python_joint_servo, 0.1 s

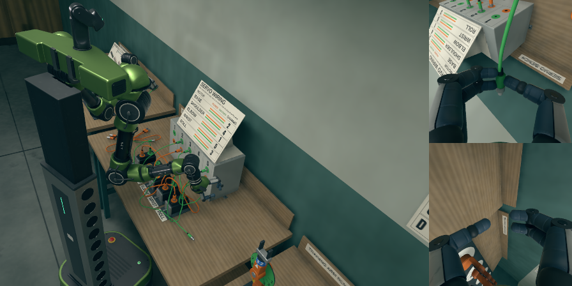R joints 58 -18 132 -1 -96 -30, 319 -532 235, 66 -50 -57, 57 -17 81, 30, tips 0 -24 129, 12 22 130, -12 23 130. L joints 12 26 109 15 -108 -100, 628 197 398, 27 -75 -60, 40 65 -64, 7, tips 0 13 127, 12 -12 130, -12 -11 130. Torso joints 763. Base. Camera -678 -1086 1359, 69 42 -59, 59 -80 11
right.servo_j([1.019, -0.314, 2.297, -0.024, -1.673, -0.516])
right.gripper.move(0.030)
right.move_thumb(0.000, -0.024, 0.129)
right.move_index(0.012, 0.022, 0.130)
right.move_middle(-0.012, 0.023, 0.130)
left.servo_j([0.213, 0.451, 1.902, 0.269, -1.890, -1.749])
left.gripper.move(0.007)
left.move_thumb(0.000, 0.013, 0.127)
left.move_index(0.012, -0.012, 0.130)
left.move_middle(-0.012, -0.011, 0.130)
torso.move(0.763)
base.move(0.000, 0.000, 0.000)

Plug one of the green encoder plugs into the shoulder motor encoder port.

right.move_index(0.012, 0.023, 0.130)
left.servo_j([0.312, 0.551, 1.860, 0.568, -1.926, -1.434])
left.gripper.move(0.000)
left.move_thumb(0.000, 0.000, 0.120)
left.move_index(0.012, 0.002, 0.122)
left.move_middle(-0.012, 0.002, 0.122)
